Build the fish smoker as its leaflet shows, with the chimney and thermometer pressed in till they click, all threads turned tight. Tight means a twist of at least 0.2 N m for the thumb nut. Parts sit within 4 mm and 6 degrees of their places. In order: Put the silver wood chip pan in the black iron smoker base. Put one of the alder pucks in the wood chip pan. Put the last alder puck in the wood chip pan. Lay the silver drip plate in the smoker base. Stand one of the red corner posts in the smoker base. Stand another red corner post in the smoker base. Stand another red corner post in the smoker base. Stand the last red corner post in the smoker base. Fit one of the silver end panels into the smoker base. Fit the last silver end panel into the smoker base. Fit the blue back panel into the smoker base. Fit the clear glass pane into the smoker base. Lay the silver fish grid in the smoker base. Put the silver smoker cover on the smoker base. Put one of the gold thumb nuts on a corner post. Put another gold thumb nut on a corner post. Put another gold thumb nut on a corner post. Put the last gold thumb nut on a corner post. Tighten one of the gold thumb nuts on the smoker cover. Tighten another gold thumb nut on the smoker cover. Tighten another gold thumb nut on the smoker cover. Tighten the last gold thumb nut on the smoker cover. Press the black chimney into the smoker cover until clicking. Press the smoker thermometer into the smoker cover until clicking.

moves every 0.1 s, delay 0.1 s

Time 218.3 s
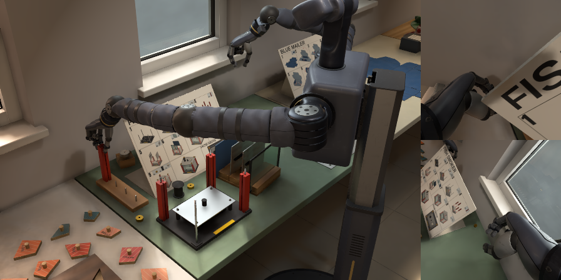C532 R528682689500600500402500518022t515528625i524565625m506566626r490540566l478539560e629653698 L401724603487598488570500428021t515473624i524437625m506437625r490460566l479461559e483664540

Lm499507497r500500497
Li498510497m499508497r500500497l501499497
Lt502483495
Lr500500497
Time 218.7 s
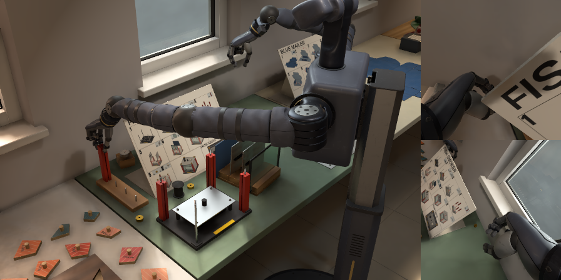C532 R528682689500600500402500518022t515528625i524565625m506566626r490540566l478539560e629653698 L401725603487598488570500428019t515471624i524438626m506437625r490460562l479461555e483664540

Li499510497r500500497l500500498
L500494499
L500484500r500499497l500500498
L500473500
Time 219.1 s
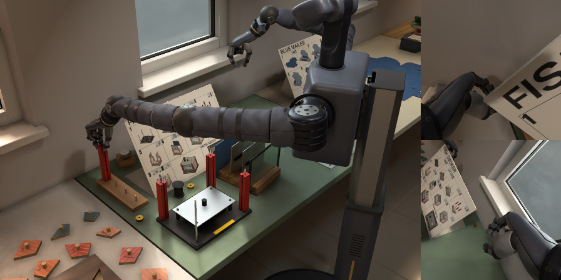C532 R528682689500600500402500518022t515528625i524565625m506566626r490540566l478539560e629653698 L401723603487598488570500428019t515471624i524438626m506437625r490460559l479460553e483663540

L500466499
Re499500500 L503463498500497500500r499499499l500499499e497475491
L508462495500494500500e495470484
L514464491499490499500e497467478
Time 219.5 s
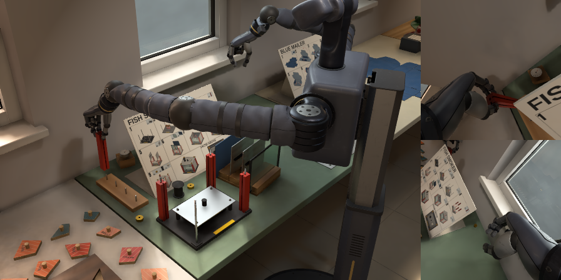C532 R528682689500600500402500518022t515528625i524565625m506566626r490540566l478539560e629653698 L402709603487598487572500430019t515471624i524438626m506437625r490459557l479460552e482655537

L520468487499486499500r500498499l500499499
L525472484500482499500
L529474481500480499500
L533474478499478499500
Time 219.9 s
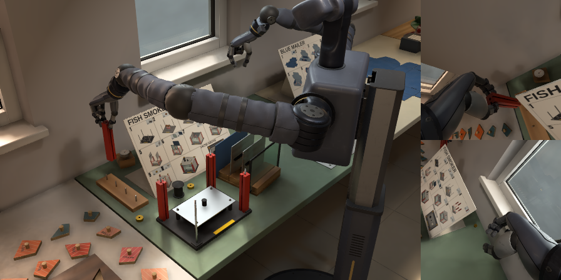C532 R528682689500600500402500518022t515528625i524565625m506566626r490540566l478539560e629653698 L411696596491598485586499448019t515471624i524438626m506437625r490457556l478458551e481641526

L538474474499476499500e508466479
L542475470499475499500e511466478
L546476467499476498500e512470476
L548478463499479498500e512474472
